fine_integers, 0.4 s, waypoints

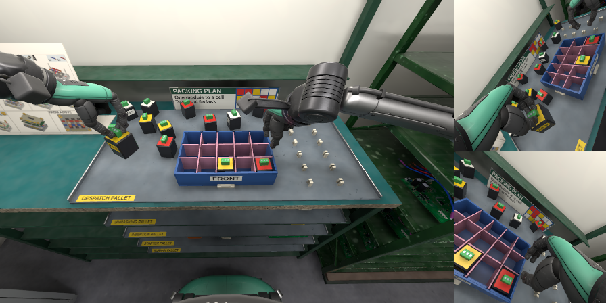R 450 -122 144, 3 -1 -100, 100 0 3, 25, tips 15 27 124, 24 66 125, 6 67 126, -10 41 61, -21 39 56. L 432 258 193, 1 1 -100, -86 51 0, 9, tips 15 -35 124, 24 -59 125, 6 -58 126, -10 -42 56, -22 -42 51. Base. Head -1 43. Camera 124 -1 462, 66 -1 -75, -1 -100 0
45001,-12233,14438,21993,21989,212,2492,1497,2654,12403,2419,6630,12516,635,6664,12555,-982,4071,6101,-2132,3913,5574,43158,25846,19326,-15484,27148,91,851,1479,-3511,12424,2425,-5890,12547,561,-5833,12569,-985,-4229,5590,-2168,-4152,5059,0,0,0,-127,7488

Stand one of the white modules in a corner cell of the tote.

54310,-16359,14806,22780,21377,-29,2537,1508,2565,12404,2431,6580,12522,607,6677,12553,-985,4009,6542,-2160,3902,5865,42725,16012,19388,-18631,25030,-175,0,1788,-5835,11488,2125,-4790,12047,587,-4671,12040,-985,-4329,5590,-2096,-4075,5122,-2,-3,0,-132,7480
